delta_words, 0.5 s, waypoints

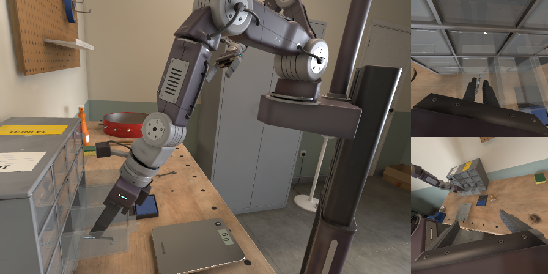R 55 33 1009, -40 66 -64, -67 26 69, 110. L -197 350 416, -50 87 -4, -7 0 100, 18. Camera 467, 3 29 96, 100 -9 0

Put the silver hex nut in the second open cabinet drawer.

R right 1 away 1 tipaway 0 L right 21 up 77 away 50 cw 6 open 16
